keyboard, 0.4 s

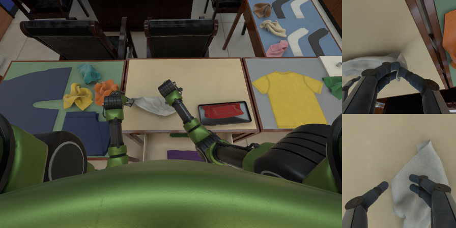R -17 820 434, 0 100 0, 1 0 -100, 44, tips 0 -31 145, 12 29 147, -12 30 146. L -255 778 392, 28 91 32, -77 1 64, 0, tips 0 6 142, 12 -6 145, -12 -7 145. Base. Head 0 69. Camera 1638, 0 93 36, 100 0 0

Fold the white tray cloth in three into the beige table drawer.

R> a2 f13 s8
